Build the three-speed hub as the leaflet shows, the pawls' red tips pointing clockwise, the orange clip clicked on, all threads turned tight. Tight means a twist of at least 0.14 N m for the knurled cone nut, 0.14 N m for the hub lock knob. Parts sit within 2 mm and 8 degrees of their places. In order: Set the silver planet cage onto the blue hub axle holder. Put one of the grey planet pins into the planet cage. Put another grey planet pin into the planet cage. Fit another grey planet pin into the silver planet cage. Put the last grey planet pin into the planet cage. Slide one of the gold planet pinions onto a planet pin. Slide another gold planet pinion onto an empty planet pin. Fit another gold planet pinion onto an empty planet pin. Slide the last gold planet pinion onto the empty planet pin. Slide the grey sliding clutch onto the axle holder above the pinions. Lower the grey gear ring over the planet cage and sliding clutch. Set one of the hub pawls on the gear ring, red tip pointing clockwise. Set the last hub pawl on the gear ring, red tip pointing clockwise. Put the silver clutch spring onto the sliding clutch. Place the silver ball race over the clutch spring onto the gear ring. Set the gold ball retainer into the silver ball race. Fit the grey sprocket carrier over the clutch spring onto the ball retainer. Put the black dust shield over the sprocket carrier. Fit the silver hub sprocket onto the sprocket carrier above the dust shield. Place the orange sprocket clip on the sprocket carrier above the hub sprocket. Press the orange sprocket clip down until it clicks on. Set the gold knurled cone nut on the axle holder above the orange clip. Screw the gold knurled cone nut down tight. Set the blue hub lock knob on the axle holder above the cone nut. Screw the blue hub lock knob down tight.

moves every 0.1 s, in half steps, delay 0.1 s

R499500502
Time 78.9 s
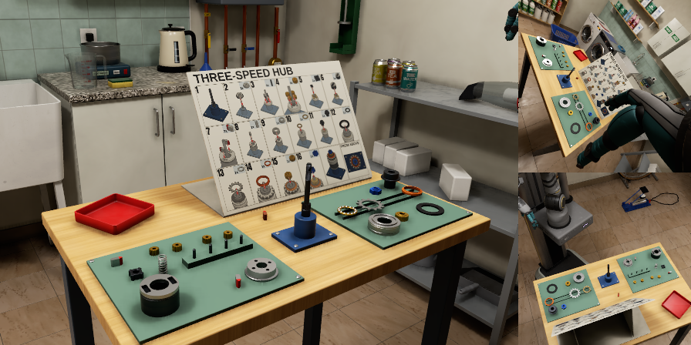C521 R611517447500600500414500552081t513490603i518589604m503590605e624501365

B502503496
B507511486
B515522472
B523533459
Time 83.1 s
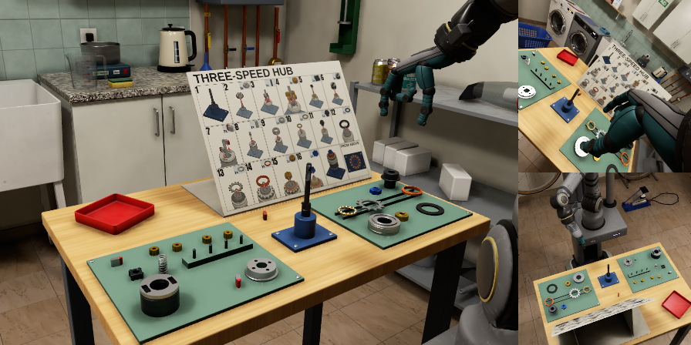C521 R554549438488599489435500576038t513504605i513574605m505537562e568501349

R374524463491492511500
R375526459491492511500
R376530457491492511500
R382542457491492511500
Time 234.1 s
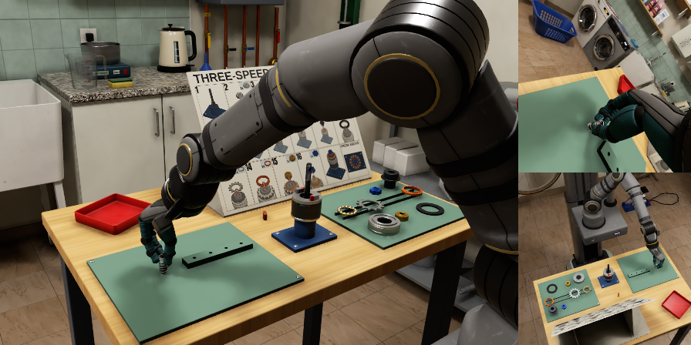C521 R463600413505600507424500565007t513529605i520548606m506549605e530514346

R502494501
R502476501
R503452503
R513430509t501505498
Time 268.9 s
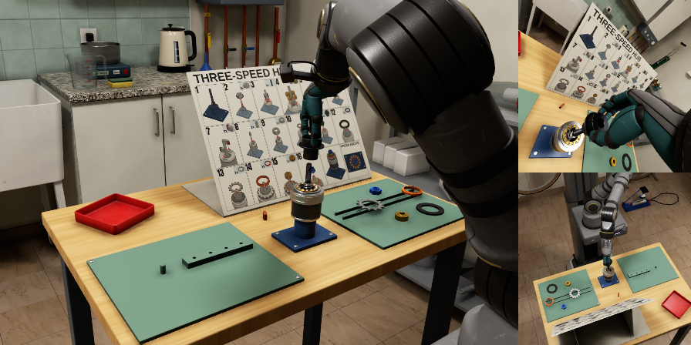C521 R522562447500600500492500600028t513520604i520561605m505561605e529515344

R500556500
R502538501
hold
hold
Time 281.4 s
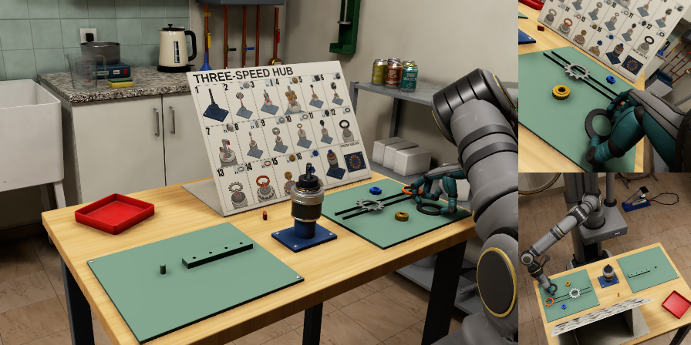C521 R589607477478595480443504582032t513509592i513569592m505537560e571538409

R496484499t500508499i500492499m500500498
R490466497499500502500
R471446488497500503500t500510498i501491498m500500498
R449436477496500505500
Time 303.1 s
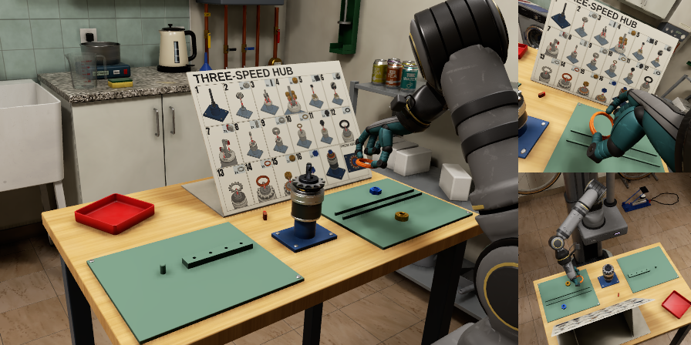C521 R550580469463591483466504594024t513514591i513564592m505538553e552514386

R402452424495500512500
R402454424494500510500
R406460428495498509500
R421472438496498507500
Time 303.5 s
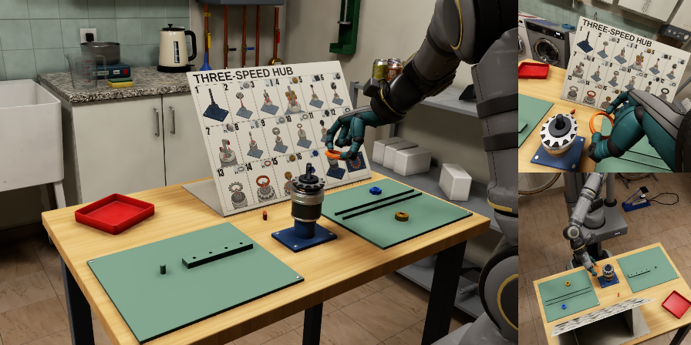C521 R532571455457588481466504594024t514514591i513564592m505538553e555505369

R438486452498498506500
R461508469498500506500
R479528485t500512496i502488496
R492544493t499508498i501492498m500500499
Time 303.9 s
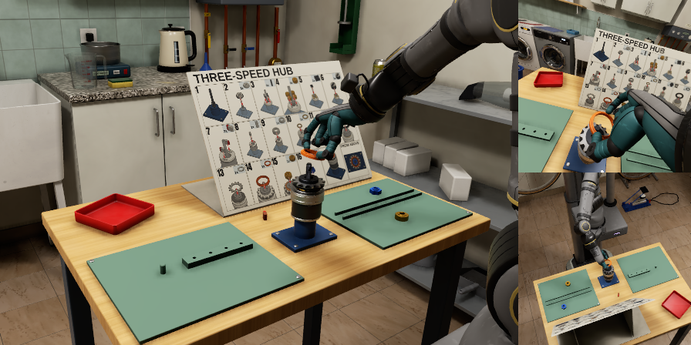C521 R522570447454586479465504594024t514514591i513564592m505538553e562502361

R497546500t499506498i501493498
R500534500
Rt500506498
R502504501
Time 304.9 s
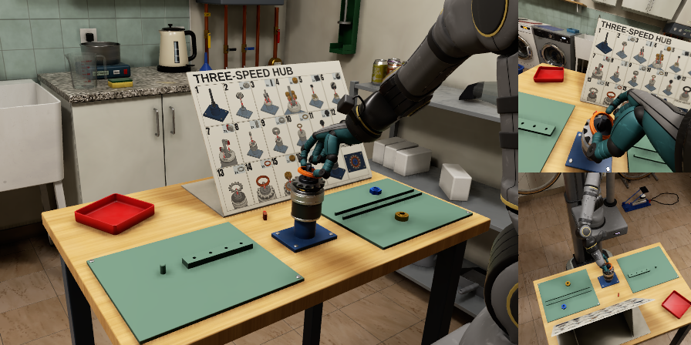C521 R521577447453586479465504594024t513514591i513564592m505538552e559503363

R502506501
R499506502
hold
R497502500
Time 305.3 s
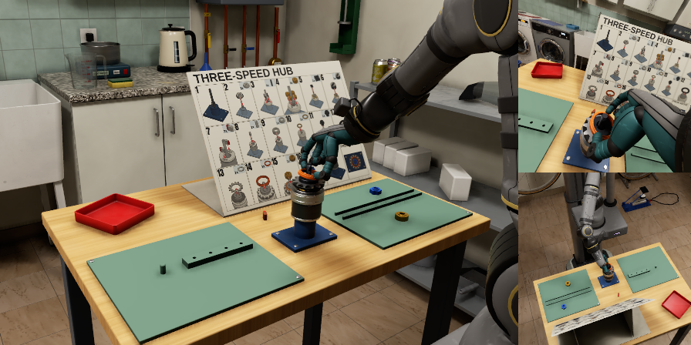C521 R521578447457588481466504594024t513514591i513564592m505538552e559503362

R497500500
R496502499501500498500
R497502500503500490500
R497502500506500481500
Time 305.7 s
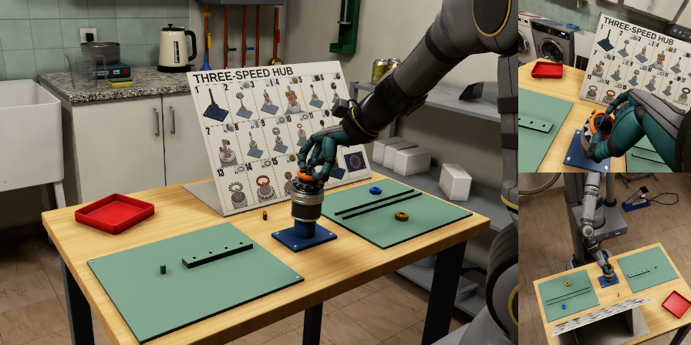C521 R521579447459589481466504594024t513514591i513564592m505538552e559503362

R497502500508500475500
R497504500508500475500
R497504500507500482500
R497504503
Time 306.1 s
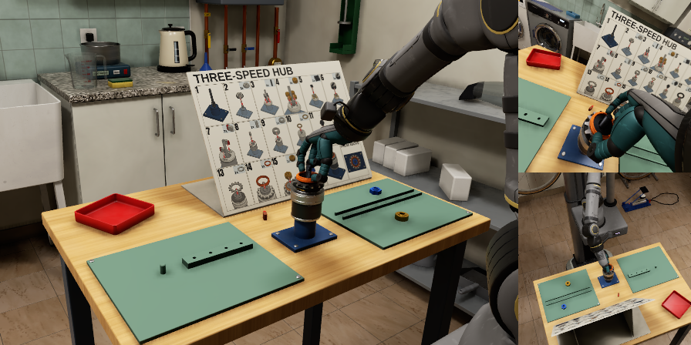C521 R521579447471594485466504594024t513514591i513564592m505538552e560502360

hold
hold
hold
hold
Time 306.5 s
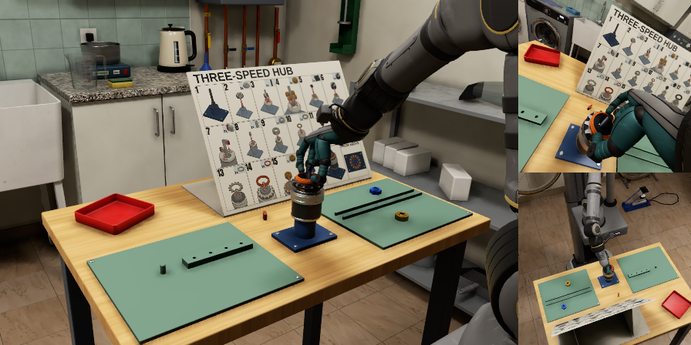C521 R521580447473595486466504594024t513514591i513564592m505538552e560502360

Rt500503499i500496499
Rt500499500i500499500
Ri500501500
R500500500t499498500i500502500
Rt499497500i499503500
Rt500498500i500503500m500500501
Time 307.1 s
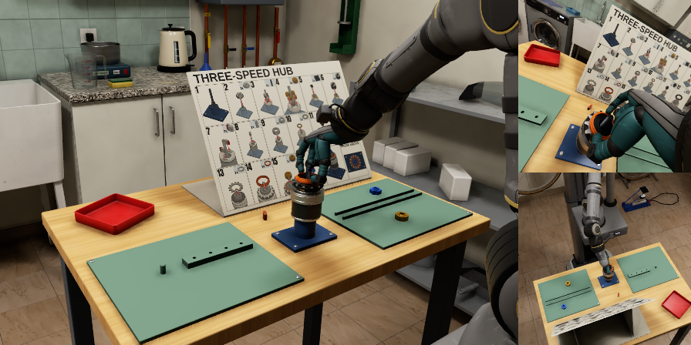C521 R521580447473595486466504594026t513513591i513565592m505538552e560502360

Ri500502500m500499505
Rm500500506
R502498501m500500506
R502496501m500500505
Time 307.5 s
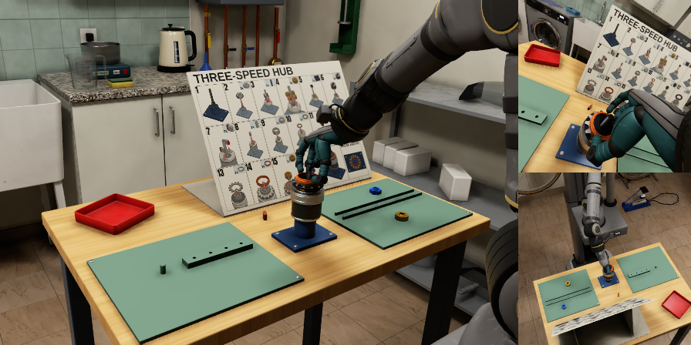C521 R521580447473595486466504594029t513511591i513567592m505537557e560502360

R502492501502500501500m500499504
R504490501
hold
Rm500500501
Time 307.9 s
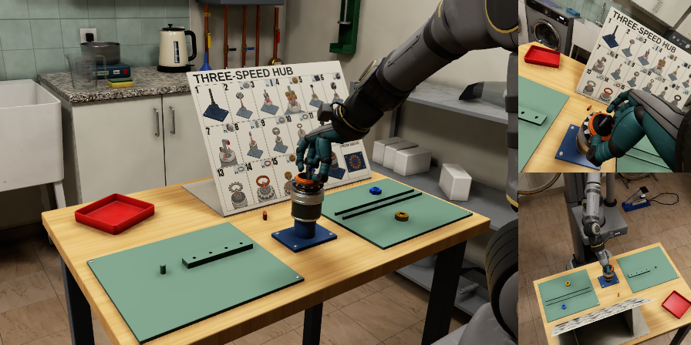C521 R521579447472595487466503594028t513511591i513567592m505536561e561502360

R502498501
hold
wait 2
Rt501506500i500495500
hold
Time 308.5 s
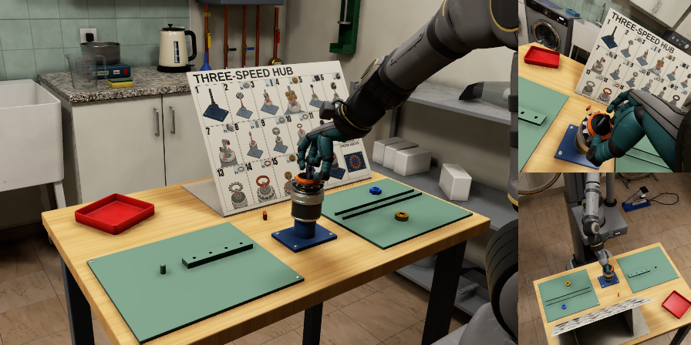C521 R521578447472595487466503594028t513511591i513567592m505536562e561502359

Ri501495500
Ri501495500
hold
Rt500501500i500497500
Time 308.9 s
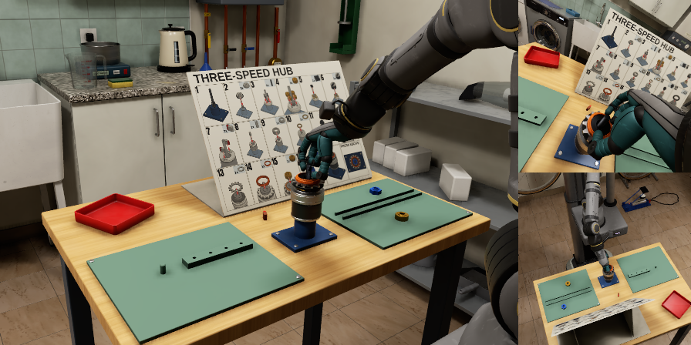C521 R521578447472595487466503594019t514517591i514561592m505536562e561502359

Rt500502500
Rt500502500
Rt500501499i500497499
Rt500505498i501493498m500500498
R500502500t500501500i500501500m500501500
R500504500
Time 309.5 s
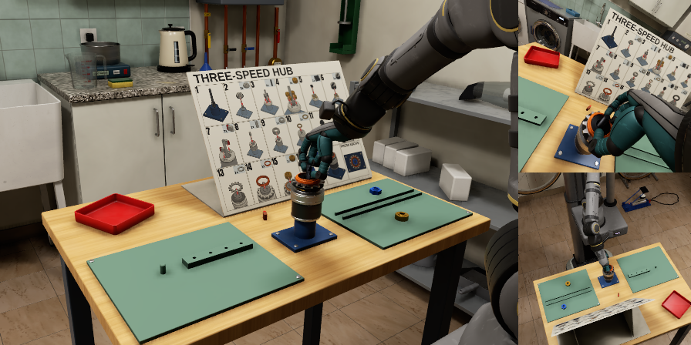C521 R521578447472595487466503594014t514520590i514556591m505536562e561502359

R499508502i499504501m500500501
R500510503
R500510503
R502512501
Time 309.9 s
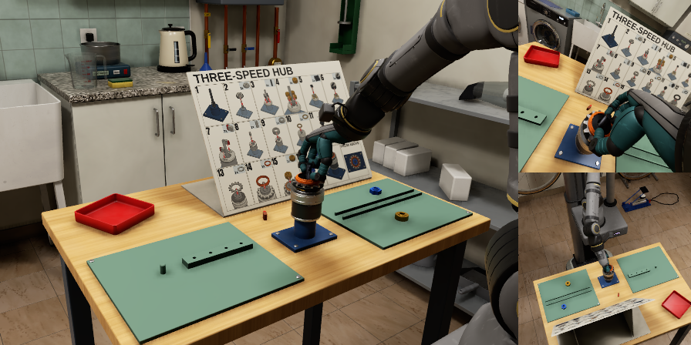C521 R521579447472595487466503594015t514520591i514558591m505537562e561502360

R500516500
R500518500
hold
Rt500500501
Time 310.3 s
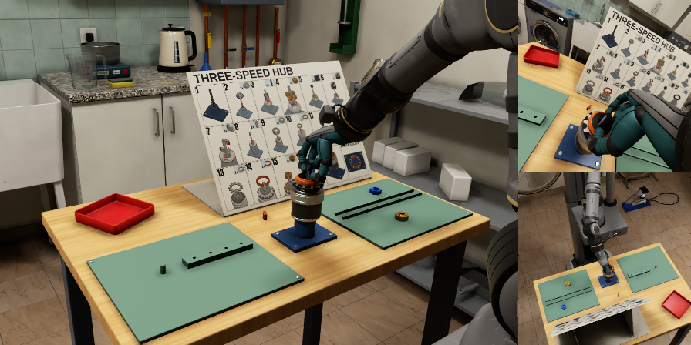C521 R521580447472595488466502594015t514520590i514558590m505536562e560502360

R500512500i500501502
R500508500
R499504502i499501503
R499498502
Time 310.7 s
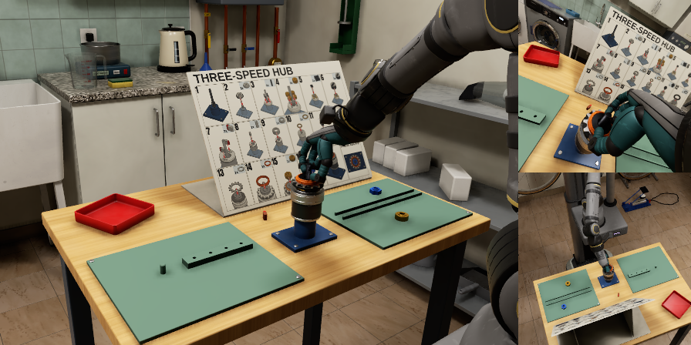C521 R522580447472595487466502594014t515520590i515558591m505536562e560502360

R500494500t499500501
R500494500i499502502
hold
hold
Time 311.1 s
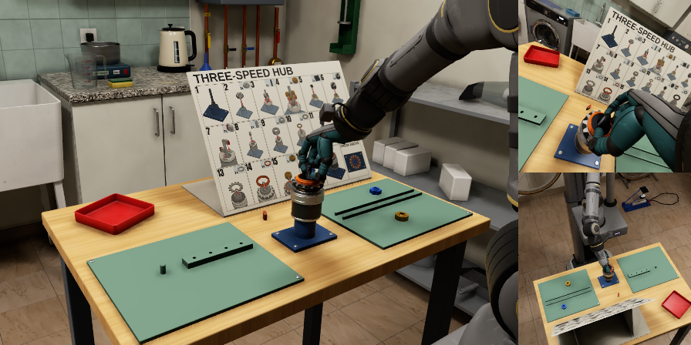C521 R521579447472595487466503594015t514520591i514558593m505536562e561502360

Ri500500499
Rt500500499i500499498
hold
R502494501t500495499i500504499
R506488502t499493501i499507500
R513482506500498497500t499494500
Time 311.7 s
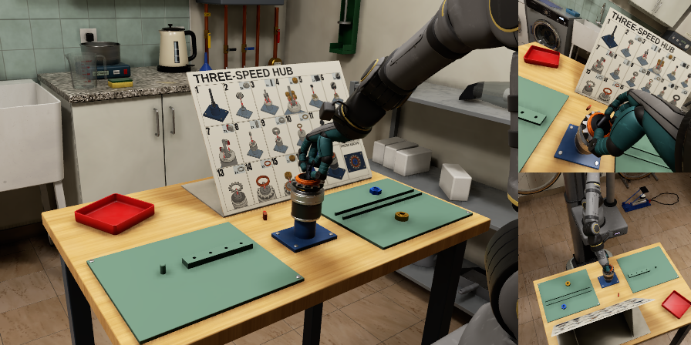C521 R521578447472595487466503594018t514518590i514561591m505536562e561502360

R525486511501496496500
R528490511
R519496508t500499500
hold
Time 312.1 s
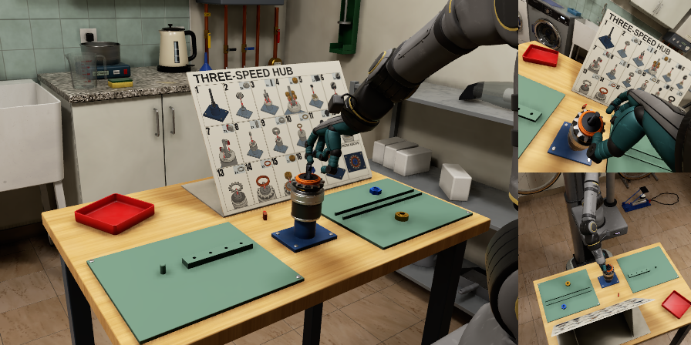C521 R526576448474596487465503594025t513514590i513565592m505536562e563502359

hold
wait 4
R502502501
hold
hold
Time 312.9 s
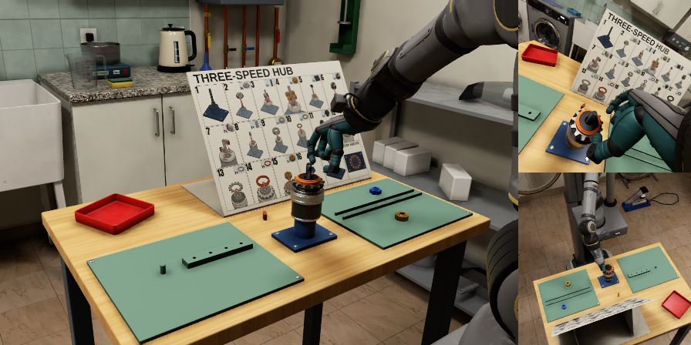C521 R526576448474596487465503593025t513513590i513565592m505536562e562502360

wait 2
Rt500499503i500503504m500500503
Rt501493510i501511511m499503519
Rt501484513i503518512m499521536
Rt501479509i505518508m500541537
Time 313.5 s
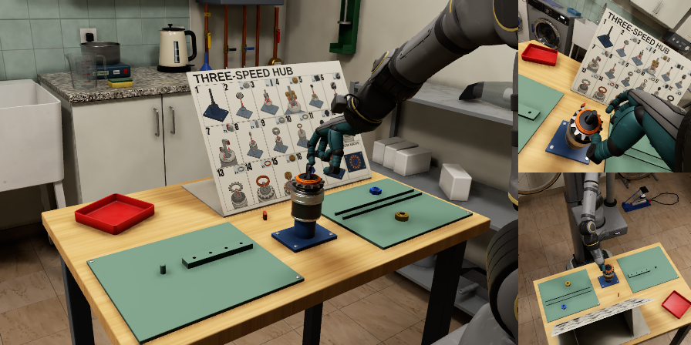C521 R526576448474596487465503593029t513511594i513570597m505536568e562502360

Rt499484504i505509503m501549523
Ri504503500m501532507
Rt499497499i503502499m501518500
hold
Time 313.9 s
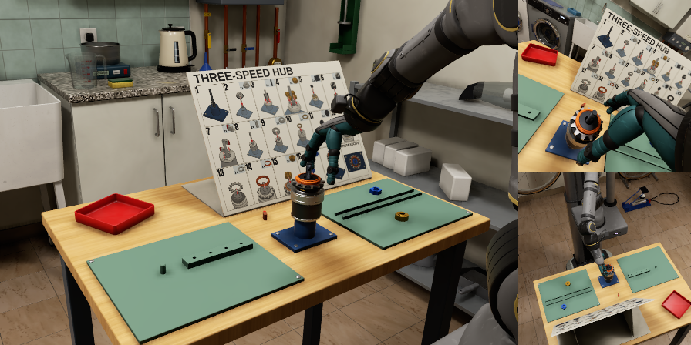C521 R526576448474596487465503593081t513491604i519587605m505583606e562502360

Rm500504500
hold
hold
R519508508503498497500t500511501i500496500m500493500
R543518518504494493500t500516501i500491500m500488500e477506515
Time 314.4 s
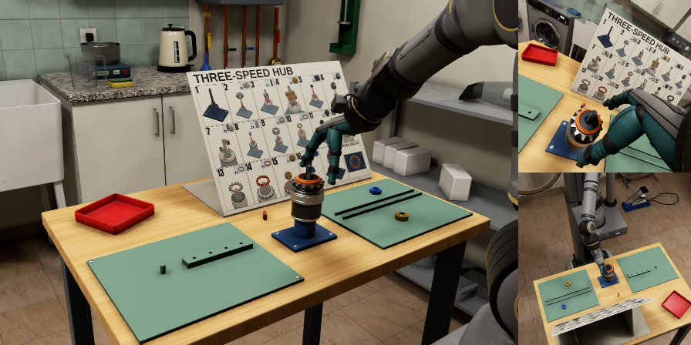C521 R526576448474596487465503593081t513490603i520586605m505590605e562502360

R572530530505490488500t500516501i500491499m500487500e465510528
R591538538506488487500t500514500m500488500e459516541
R605544543509486484500t500512500i500494499m500488500
R611548545510484482500t500506500i500489500m500488500
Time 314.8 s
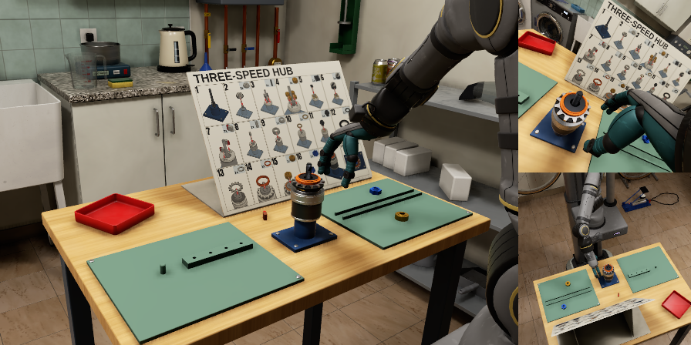C521 R536580453480597488460503592056t513507604i520575605m505576605e557503364

R613550544511482481500t500505500i500489500m500495500
R613550544513482482500i500495500m500495500
R607550541511484484500t499500500i500501500m500499500
R598550539510486485500t500505500i500498500m500496500
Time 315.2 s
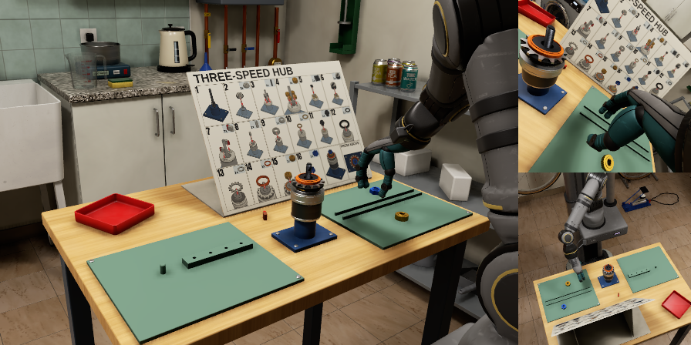C521 R559590462493600494450501587037t513515604i520565605m505565605e554510379

R575546530509488489500t500499500i500499500m500499500
R551540520508492491500t500506499i500496499m500497499e505526544
R526526509t500499500i500499500m501500500
R512512505
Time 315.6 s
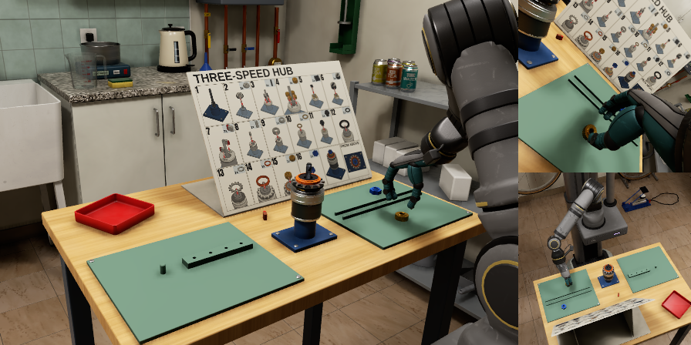C521 R572598467499600499444501583032t513518604i520563605m505562605e555514388

Rm500501501
R500500500
hold
hold
hold
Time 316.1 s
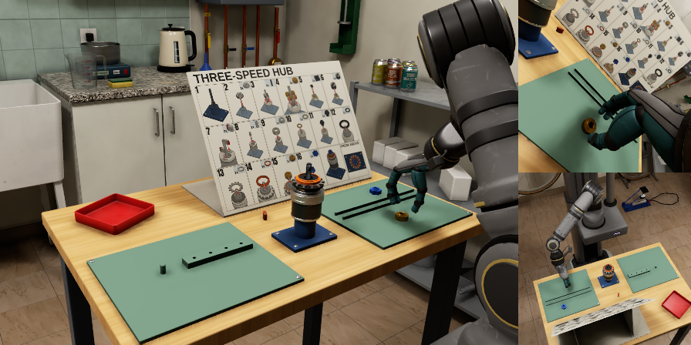C521 R573599467500600500444501583035t513516604i520563605m505563606e555515388

R497512497
R495522496
R495530496
R496526499
R497518500
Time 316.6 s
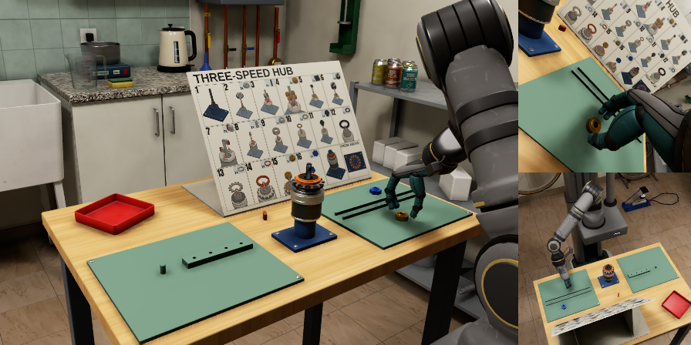C521 R572602466500600499444501583035t513516604i520563605m505563606e555515389

hold
hold
hold
Rt500502500i500497500m500497500
Rt500508500i500492500m500491500
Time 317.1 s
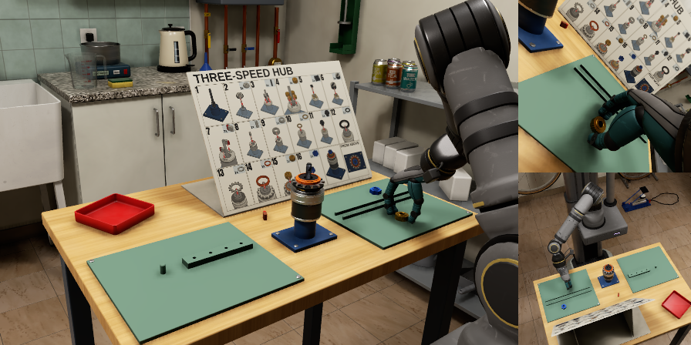C521 R572604466500600500444501583035t513516604i520563605m505563606e555516389

Rt500504500i500496500m500496500
Rt500506500m500497499
Rt501510498i500496499m500495498
Rt501515496i499493498m500493497
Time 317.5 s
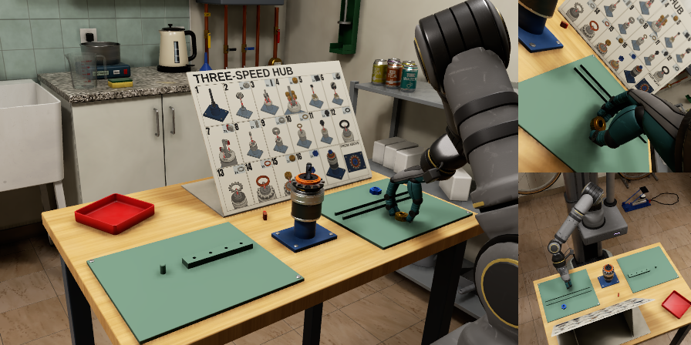C521 R572604466500600500444501583023t513522604i520558605m505558605e555516389

R500500500
Ri499494499m500492498
hold
hold
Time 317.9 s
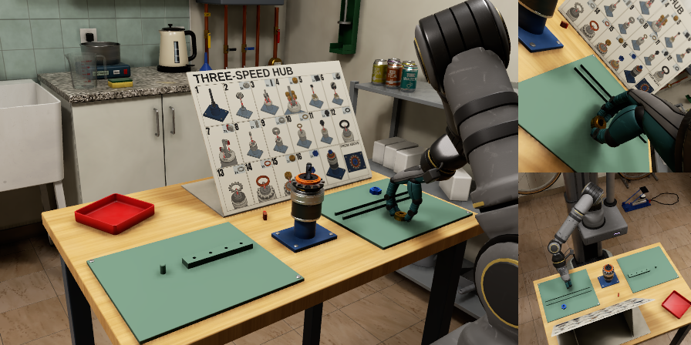C521 R572605466500600500444501583019t513525604i520556605m506557605e555516389

R500496500
R498478499
R491456498
R475432492
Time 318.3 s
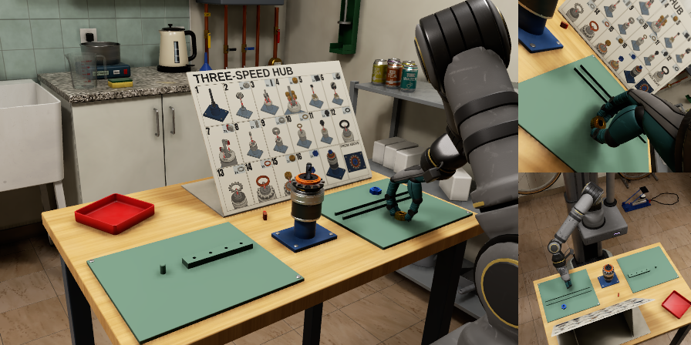C521 R572604466500600499444501583019t513524604i520556605m506556605e555516389

R453418484
R433414474
R417418468
R404426465e506466416
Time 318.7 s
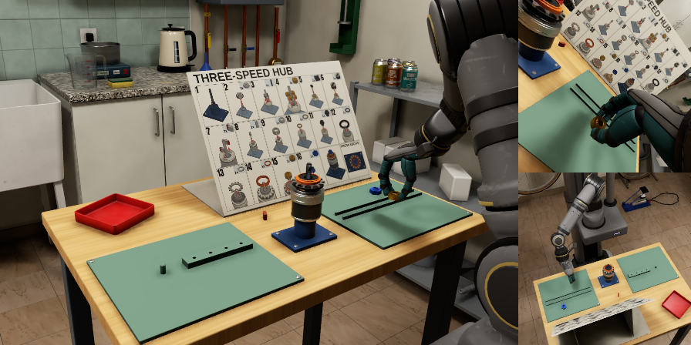C521 R565591464500600500444500583019t513524604i520556605m506556605e555509379

R398432463
R393438461
R395440460
R395442460
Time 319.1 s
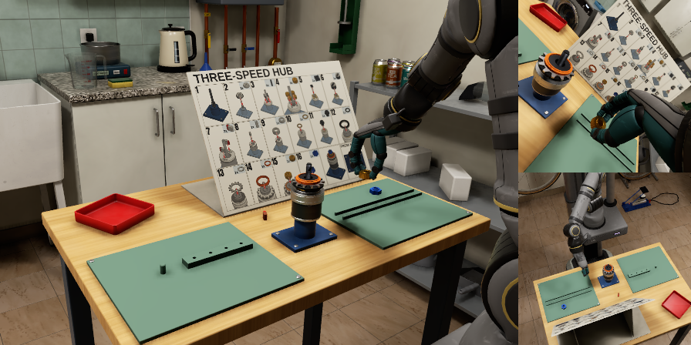C521 R547578457501600500444501583019t513524604i520556605m506556605e558503364

R396446461
R407456468
R421470472
R446488480
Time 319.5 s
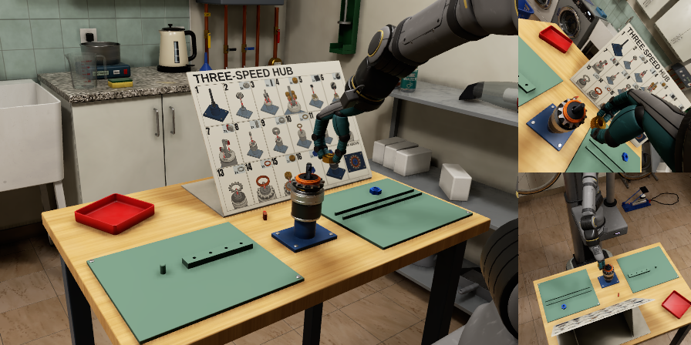C521 R529569450501600500444501583019t513524604i520556605m506556605e567501357

R466504487
R484510494
R494508498500498500500
hold
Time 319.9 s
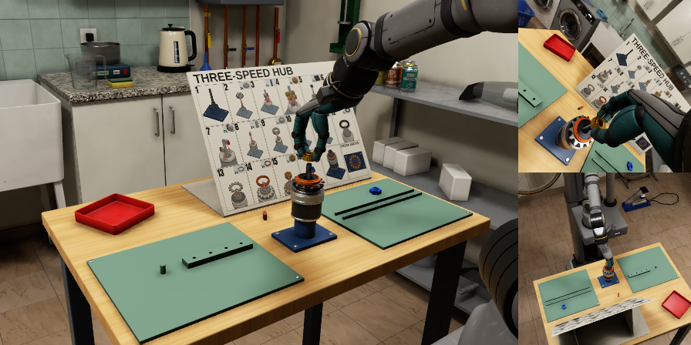C521 R522568447501600499444501583019t513524604i520556605m506556605e567501357

R502500501
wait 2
R502500501
R503502500
R503504500
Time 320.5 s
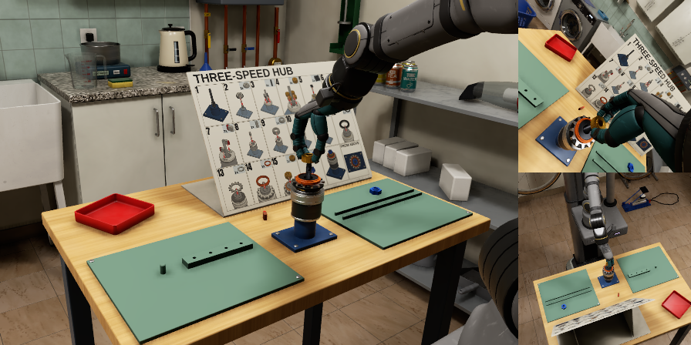C521 R522568447501600500444501583019t513524604i520556605m506556605e567501357

R502506501
R499508502
R499510502
R500512500
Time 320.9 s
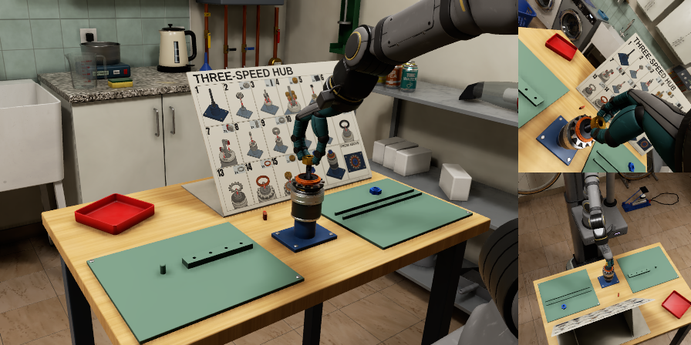C521 R522569447500600500444501583019t513524604i520556605m506556605e567501357

R502512501
R502512501
R502512501
R500512500
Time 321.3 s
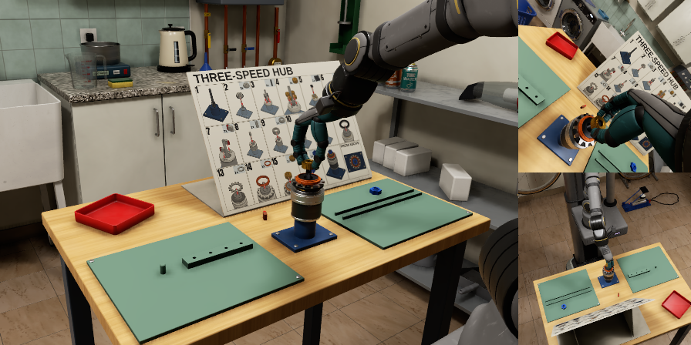C521 R522572447501600500444501583019t513524604i520556605m506556605e566501357

R500512500
R500514500
R500512500
hold
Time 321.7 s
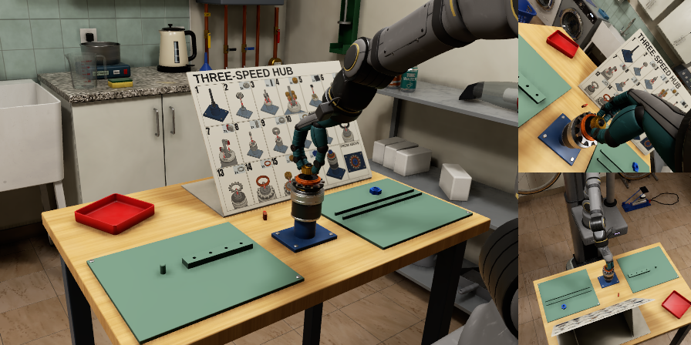C521 R522574447501600500444501583019t513524604i520556605m506556605e564501358

hold
R502500501t500511497m499492496
hold
hold
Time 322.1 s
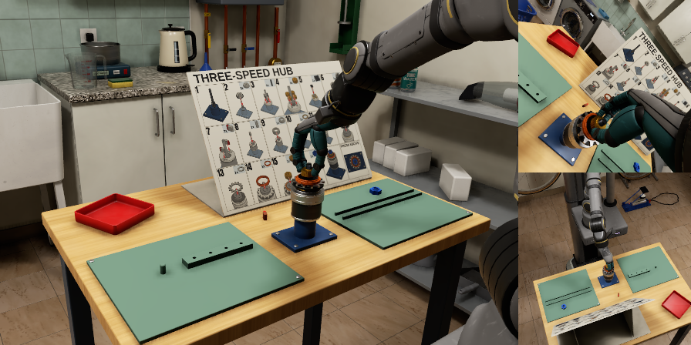C521 R522575447500600500444500583019t513525604i520556605m505556605e564501358

R503502500t500508498i500496499m500494498
Rt500503500i500499500m500498500
R502502501t500499500i500501500m500501500
R499502504t500499500i500501500m500501500
R496502507t500498500i500502500m500502500
R494500510t500498500i500502500m500502500
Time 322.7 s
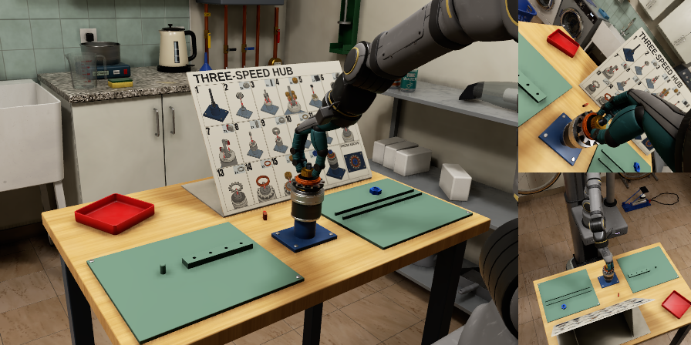C521 R522575447501600500444501583022t513523604i520558605m505557605e563501358

R492500512t500494500i500506500m500506500
R492500512t500488500i500511500m500511500
R494500510t500482499i500515500m500515500
R494500510t500480499i500513500m500513500
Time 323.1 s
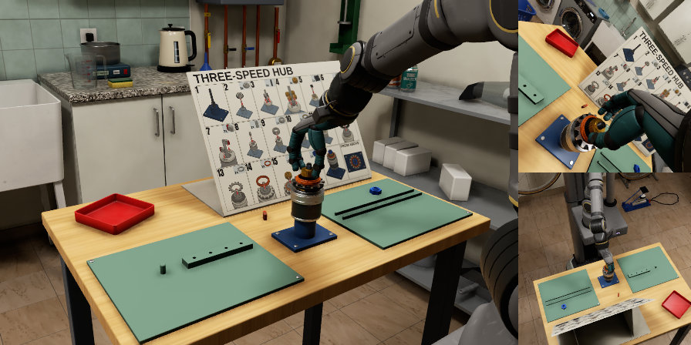C521 R521575448501600500444501583036t513515605i520564605m505563605e560502358

R494500510t500490500
R494500510t500499500
R492502512
R492502512
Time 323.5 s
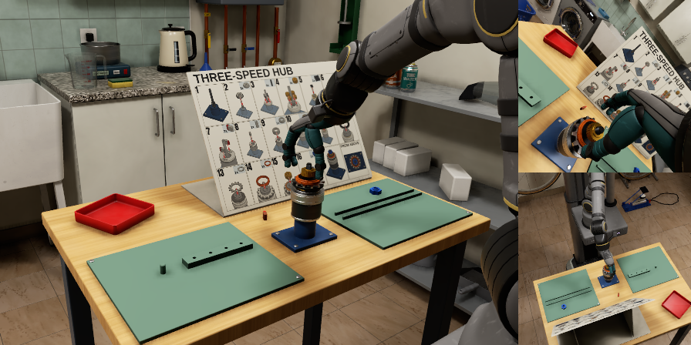C521 R520575450501600500444501583064t513499604i520576605m505576605e557502359

R484502510
R475500505
R469500508
R469500518t501504501
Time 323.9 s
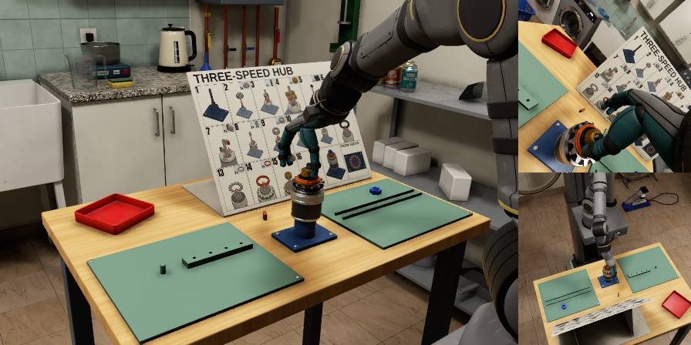C521 R517576451501600499444501583065t512499604i520576605m505576605e553503361

R480500530
R493500539t499507501
R510500535t497508501
R523500528t494508500
